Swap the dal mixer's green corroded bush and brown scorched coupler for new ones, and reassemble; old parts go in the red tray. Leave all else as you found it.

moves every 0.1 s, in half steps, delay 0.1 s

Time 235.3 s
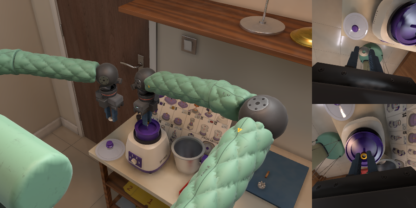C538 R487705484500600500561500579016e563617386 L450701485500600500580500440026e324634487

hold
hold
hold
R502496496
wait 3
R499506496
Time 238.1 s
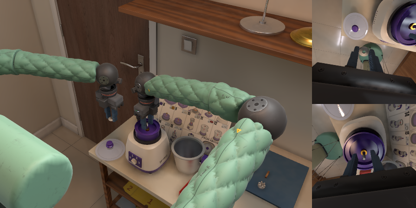C538 R487705484500600500561500579034e563617386 L450701485500600500580500440026e324634487

R519448506
R541470523
R562488539e501522512 L503498498
R578506548e502532516 L513498498
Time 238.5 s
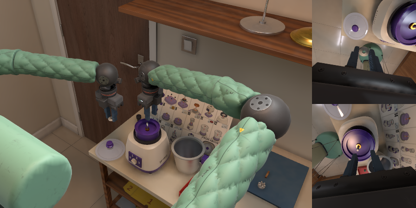C538 R495699489500600500561500579034e564616384 L450701485500600500580500440026e325634487

R582512550e501538519 L527496496
R583514551e500544520 L553492494
R577510546e495540523 L577488494
R562506535 L593484493
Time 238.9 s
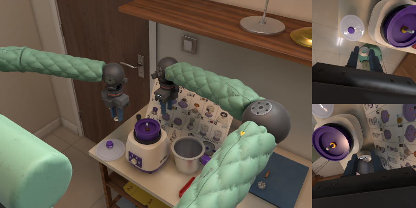C538 R512702500500600500561501579034e565622386 L460700485499600499580500440026e336630491

R543500523 L600482492
R524496513 L602484491e612476523
R511496505 L593488493e603480517
L570502495
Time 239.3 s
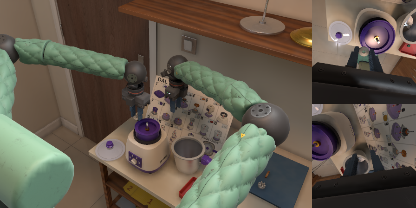C538 R518702504500600500561500579034e565624387 L481698484499600500580500440026e357624495

L543516494
L519518496
L506510498
L500502497
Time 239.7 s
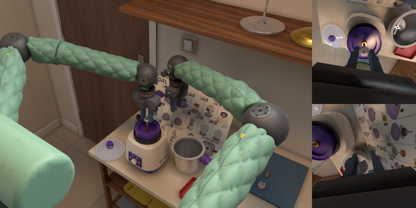C538 R518702504500600500561500579034e565624387 L487701484500600500580500440026e363624496

hold
hold
hold
L500506497
